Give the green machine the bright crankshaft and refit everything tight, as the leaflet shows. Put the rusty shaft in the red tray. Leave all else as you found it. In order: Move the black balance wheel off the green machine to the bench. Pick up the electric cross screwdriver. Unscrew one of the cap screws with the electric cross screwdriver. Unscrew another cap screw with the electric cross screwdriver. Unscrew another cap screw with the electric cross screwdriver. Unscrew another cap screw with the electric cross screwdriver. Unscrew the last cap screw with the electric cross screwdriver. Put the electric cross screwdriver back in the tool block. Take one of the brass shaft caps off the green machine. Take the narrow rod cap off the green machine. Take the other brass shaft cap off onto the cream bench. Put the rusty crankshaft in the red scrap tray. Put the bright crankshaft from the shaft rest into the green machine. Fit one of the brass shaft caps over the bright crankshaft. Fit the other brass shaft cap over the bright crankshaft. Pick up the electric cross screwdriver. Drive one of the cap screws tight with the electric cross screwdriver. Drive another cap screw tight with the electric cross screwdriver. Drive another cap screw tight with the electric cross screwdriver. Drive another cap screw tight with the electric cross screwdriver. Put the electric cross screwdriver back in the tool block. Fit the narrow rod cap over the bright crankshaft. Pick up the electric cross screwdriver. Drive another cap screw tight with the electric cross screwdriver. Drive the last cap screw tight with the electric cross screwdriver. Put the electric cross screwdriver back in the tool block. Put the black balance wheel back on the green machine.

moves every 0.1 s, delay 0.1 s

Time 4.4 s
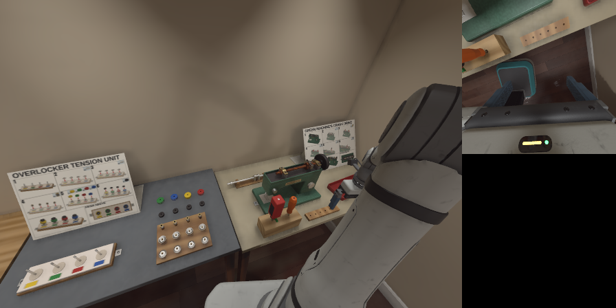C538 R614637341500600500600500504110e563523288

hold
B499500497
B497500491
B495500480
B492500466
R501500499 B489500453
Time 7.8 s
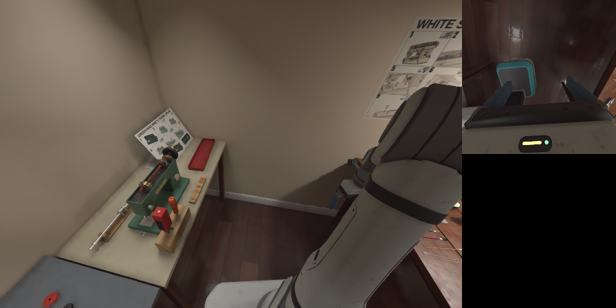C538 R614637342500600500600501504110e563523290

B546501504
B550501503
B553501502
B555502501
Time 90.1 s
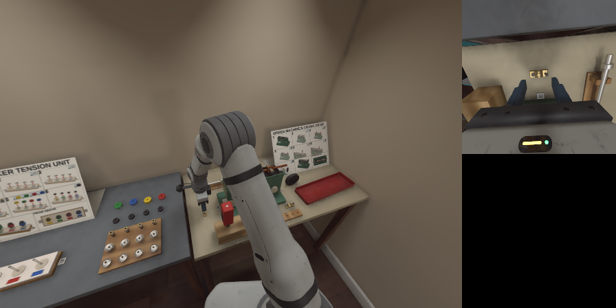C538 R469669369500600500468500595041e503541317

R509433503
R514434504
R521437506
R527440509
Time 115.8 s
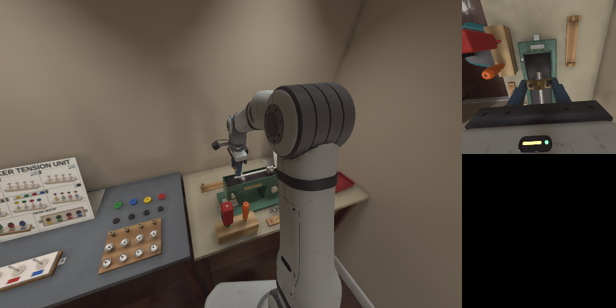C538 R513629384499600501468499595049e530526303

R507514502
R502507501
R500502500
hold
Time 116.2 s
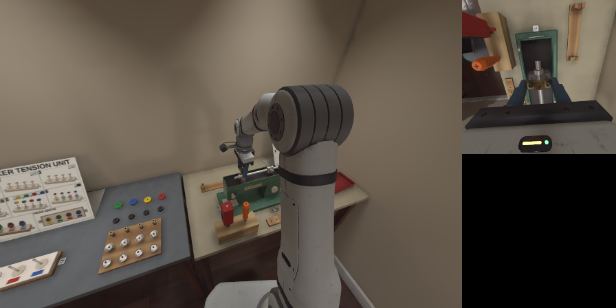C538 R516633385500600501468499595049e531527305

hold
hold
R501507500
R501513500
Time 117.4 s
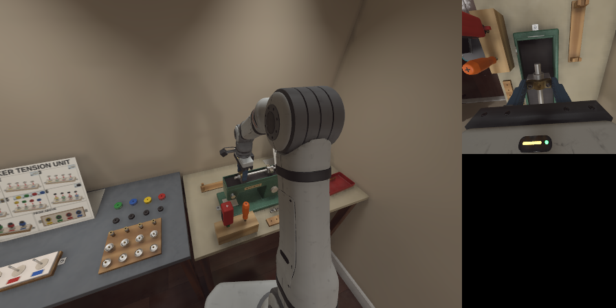C538 R516639385500600501468499595049e530528308

R501501499
R501500499
hold
hold
R500500500500500500515
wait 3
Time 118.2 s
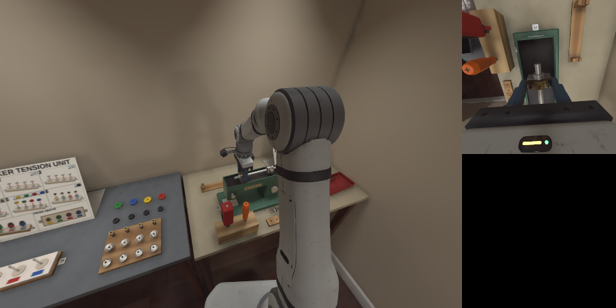C538 R516639385500600501468499595049e530528308

hold
hold
hold
hold
hold
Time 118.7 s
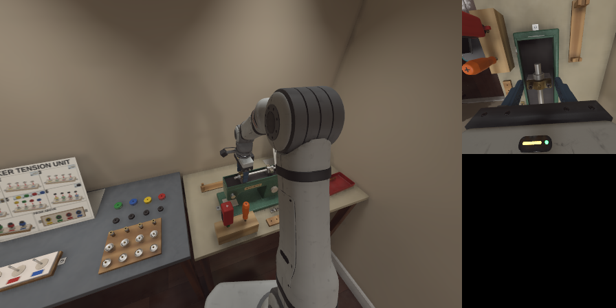C538 R516639385500600501468499595064e530528308

hold
R500489500
R501478499500501500500
R507467499500507500503
R515465498500515500500
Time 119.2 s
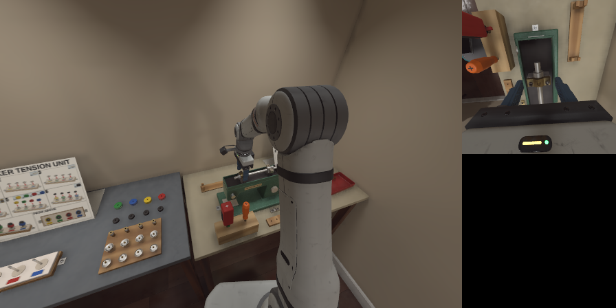C538 R516635385500600501468499595064e531527306

R531473497500520500500
R546485495499522500500
R558497494499523500500
R562504494499524500500
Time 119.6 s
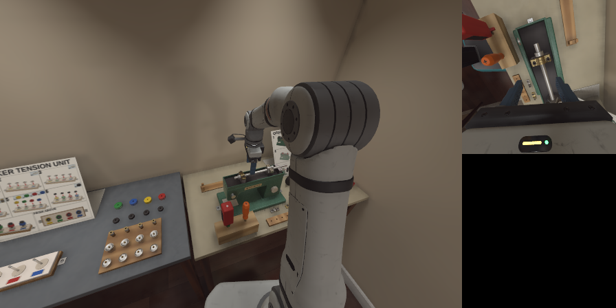C538 R531624383500600500497500600067e537524300

R563512494500526500500
R562518494500527499500
R560526495500529499500
R555533495500530499500
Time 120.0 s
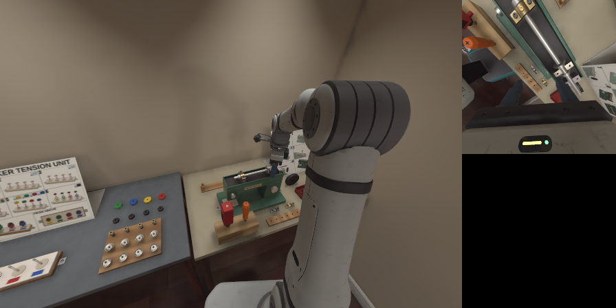C538 R556630381500600500533500594067e545525301

R549543495500531500500
R542550496500531500500
R534556497500531500500
R526559498500529499500
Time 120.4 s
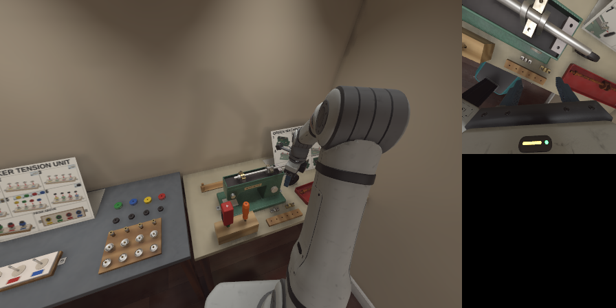C538 R575647379499600500570500571067e555531311

R517562499500527499500
R511561499500525500500
R506551499500520500500
R503537499500514500500
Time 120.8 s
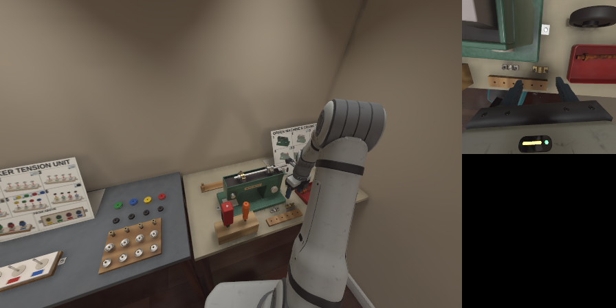C538 R581672378499600500592501540067e562542325

R500519500
R500507500
R500500500
hold
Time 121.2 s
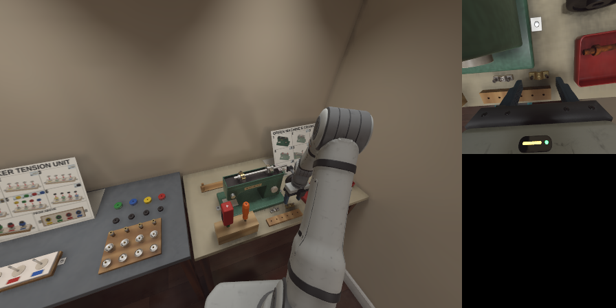C538 R582679378500600500595500532067e563545328

R500501500
R500510500500501500500
R500521500
R500527500
R500526500
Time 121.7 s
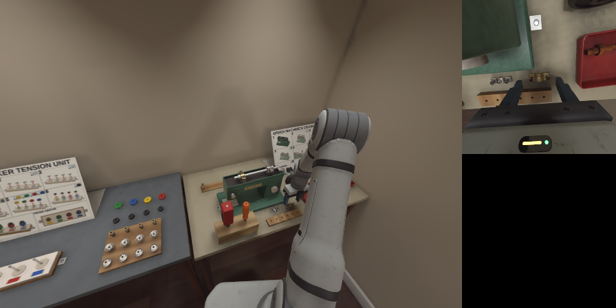C538 R582685378500600500595501531067e564549331

R500516500501500499500
hold
hold
R500499499500500500470
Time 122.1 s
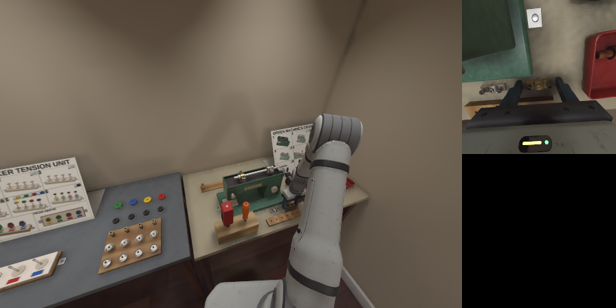C538 R582690378500600500595500531067e565551334

R500500500
hold
hold
hold
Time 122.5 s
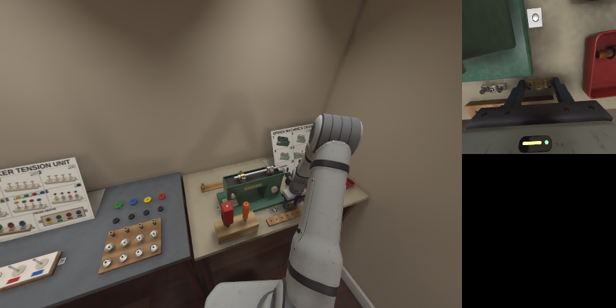C538 R582690378500600500595500531050e565551334

hold
hold
hold
R500494500
R500486500500498500500
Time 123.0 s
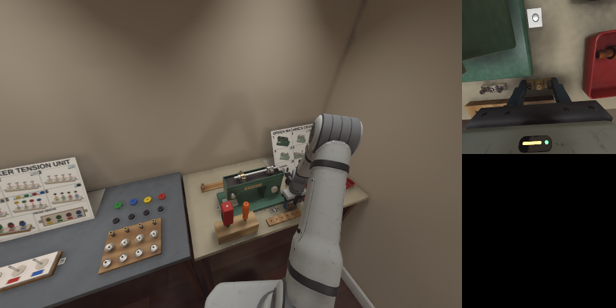C538 R582690378500600500595500531049e565551333

R500471500500490500500
R500457499500481500500
R500442499500472500500
R499433499499467500500
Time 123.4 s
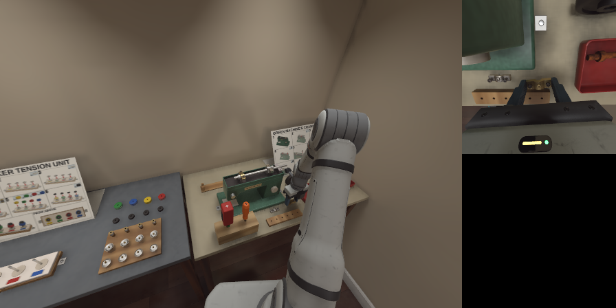C538 R582677378500600501588500548049e562541324

R498429502499464500500
R495431505499462500500
R490436512500461500500
R483443520500460500500
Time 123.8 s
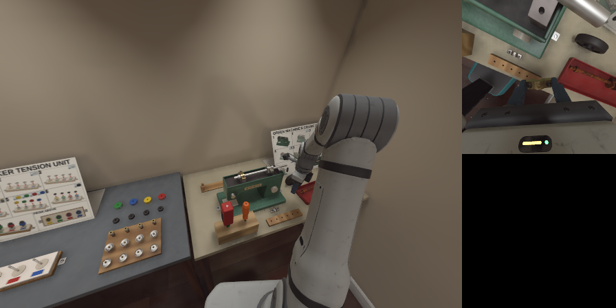C538 R581649380500600500552500585049e555530311

R474452530500459500500
R468462537500460500500
R467475539500465500500
R470487536500471500500
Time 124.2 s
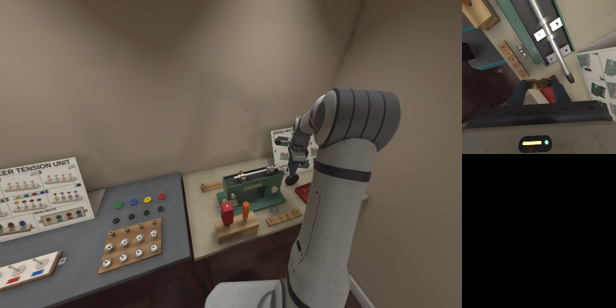C538 R572632390500600500505500600049e551530310

R480503524500477500500
R490514512500483500500
R497514503501491500500
R500507500
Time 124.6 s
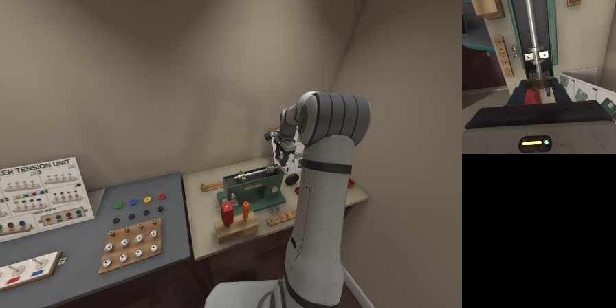C538 R563632401500600499469501595049e548534318

R500501499
hold
hold
R500507500
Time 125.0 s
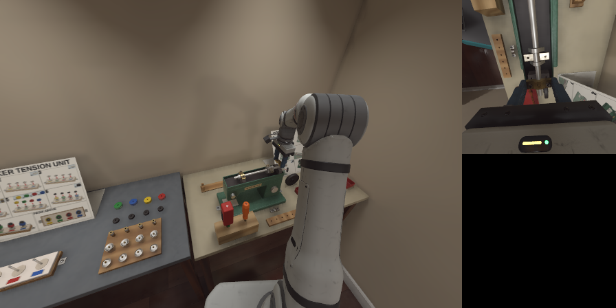C538 R563633401500600500468500595049e548534318

R500513500
R500514500
R500509500
R501505499
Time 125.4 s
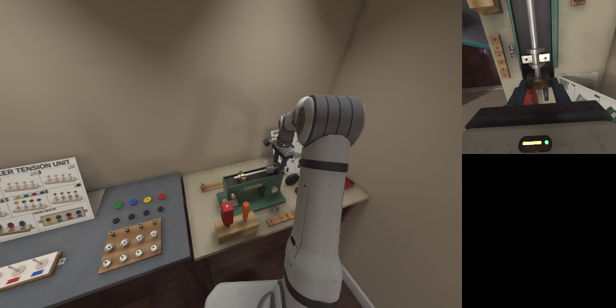C538 R563638401500600500468500595049e548535320

R502503499
R500501500
R498500501
R498501500
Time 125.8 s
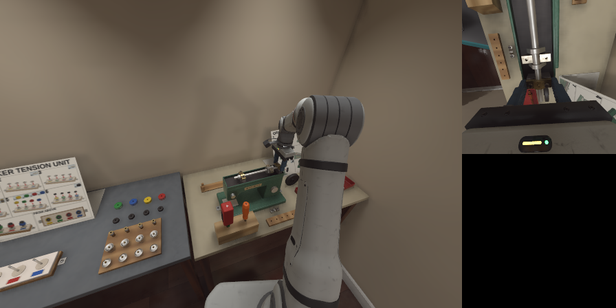C538 R563639401500600500468500595049e549535320

R500501499
R501501499
hold
hold
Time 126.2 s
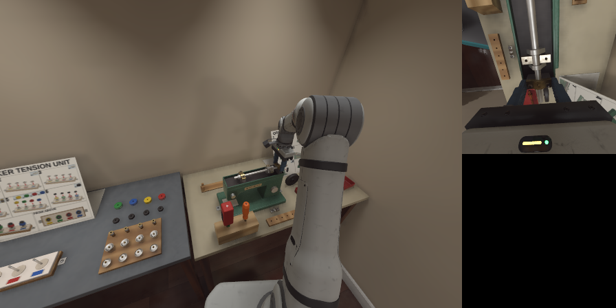C538 R563639401500600500468500595049e549535320

hold
hold
R500500500500500500515
hold
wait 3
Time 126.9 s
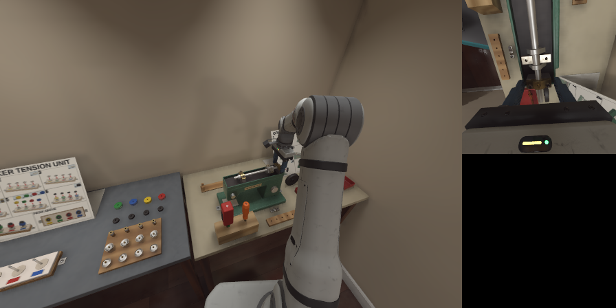C538 R563639401500600500468500595064e549535320

hold
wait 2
R500489500
R500478499500500500510
R496467495500501500500
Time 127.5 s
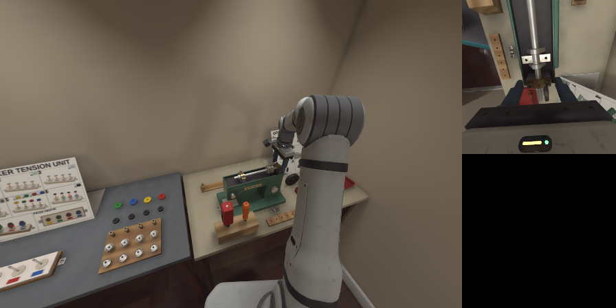C538 R563635401500600500468500595064e548534318

R490466490500504500500
R479474481500514500500
R468487471500524500500
R459498462499531501500
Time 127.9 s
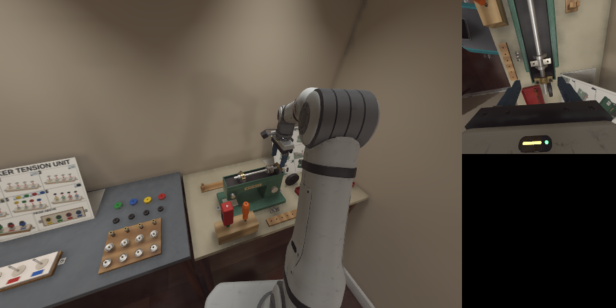C538 R555625393501600500486500599074e544528309

R454502457500533501500
R452505454500534501500
R451505454499534500500
R452505455499534501500
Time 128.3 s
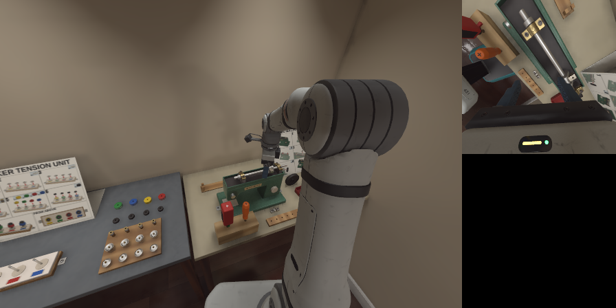C538 R536627376501600500533499594074e538522294

R452505455500534501500
R452504454500534501500
R451504454499534501500
R451505456499534501500
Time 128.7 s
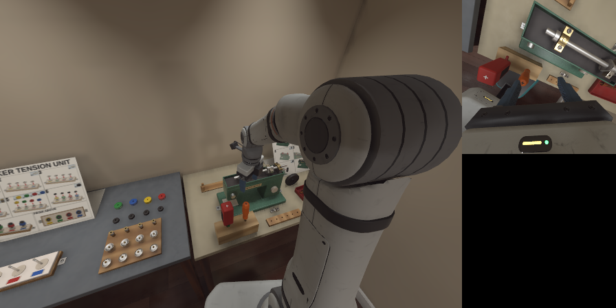C538 R516628357501600501573499568074e534518281

R453505457499533501500
R462504464499527501500
R472503473499519501500
R485502486499511501500
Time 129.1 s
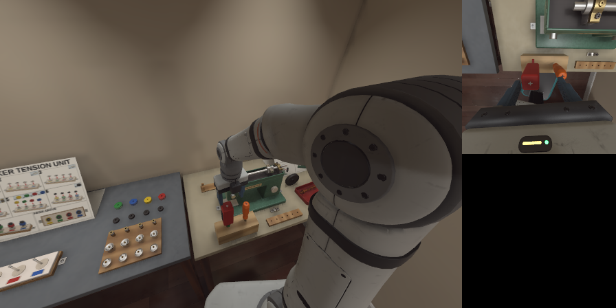C538 R501630342501600500593499536074e533517274

hold
hold
hold
hold
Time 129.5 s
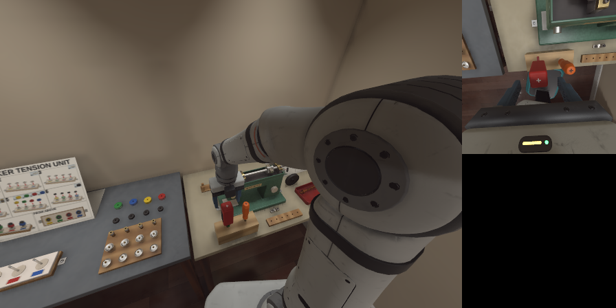C538 R499630341500600500595500532074e533517273

R499510500
R500521500
R500530500501500500500
R500532500
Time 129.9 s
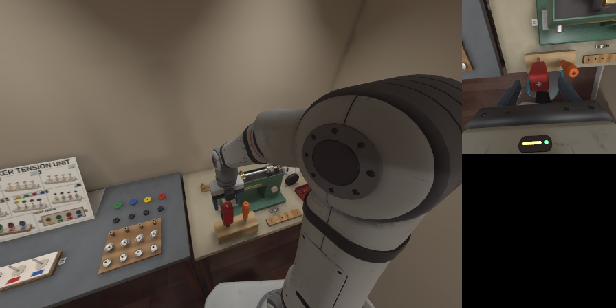C538 R499638341500600500595500532074e531518278

R500533499
R499532500
R500530500
R500526500
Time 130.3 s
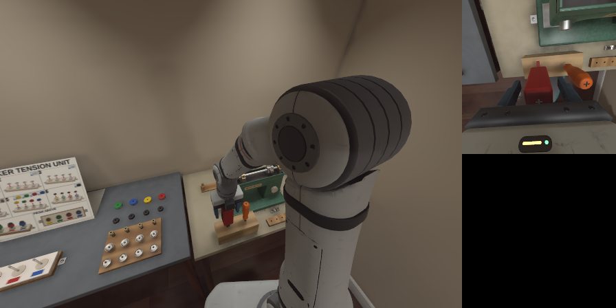C538 R499651341500600500595500532074e526521287

R500516499
hold
hold
R500499500500500500460
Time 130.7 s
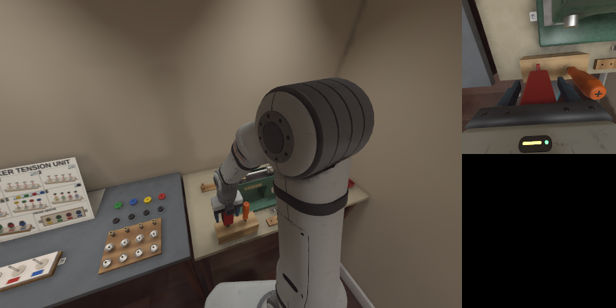C538 R499655341500600501595500532074e525522290

R500500501500500500460
R500500500500500500460
R500500500500501500462
hold
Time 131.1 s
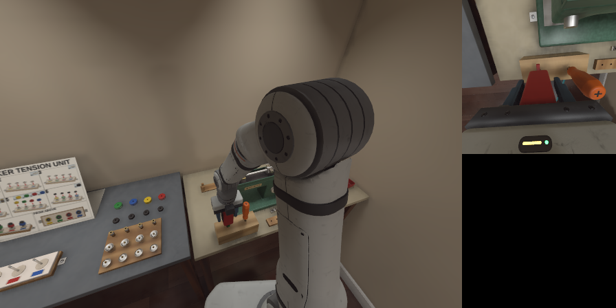C538 R499655341500600500595500532050e524522290

hold
hold
R500499500
hold
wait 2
